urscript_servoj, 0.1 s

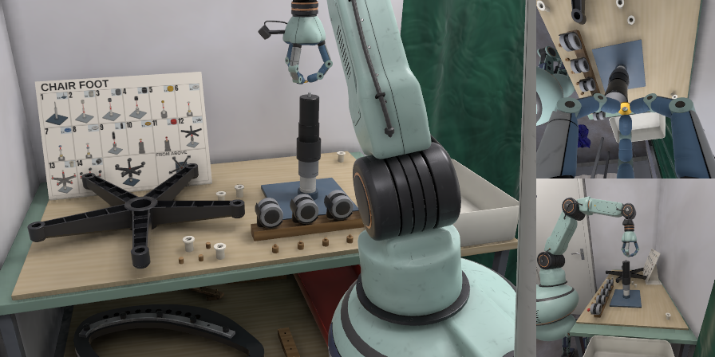R joints 98 27 76 10 78 31, -62 -544 311, 0 0 -100, -66 -75 0, 16, tips 0 -16 132, 14 8 132, -14 8 132. Torso joints 216. Base. Camera 294 576 581, -21 -89 -40, -97 24 -2
servoj([1.7071, 0.4698, 1.3334, 0.1767, 1.3632, 0.5463])
rq_move(227)
set_thumb([0.000, -0.016, 0.132])
set_index([0.014, 0.008, 0.132])
set_middle([-0.014, 0.008, 0.132])
set_torso([0.216])
set_base([0.000, 0.000, 0.0000])

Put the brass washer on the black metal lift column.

servoj([1.7244, 0.4300, 1.3855, 0.1731, 1.3603, 0.5280])
rq_move(254)
set_thumb([0.000, -0.014, 0.131])
set_index([0.009, 0.005, 0.129])
set_middle([-0.010, 0.006, 0.129])
set_base([0.000, 0.000, 0.0001])
